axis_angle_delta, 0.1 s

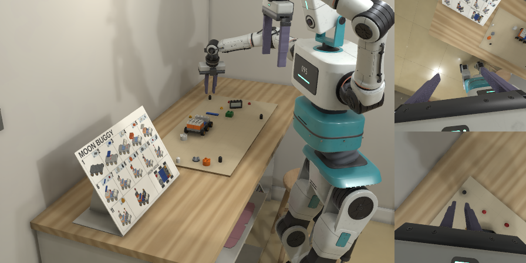R 310 -785 77, -1 -27 -96, -100 2 0, 27. L 330 174 530, 0 0 -100, 0 -100 0, 128. Base. Camera 818 1492 923, -17 -89 -42, -98 19 0

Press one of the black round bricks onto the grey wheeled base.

right position: -1.1 -3.0 -0.6; rotation: -0.54 0.11 0.83 3.6
left position: 0.0 0.0 0.0
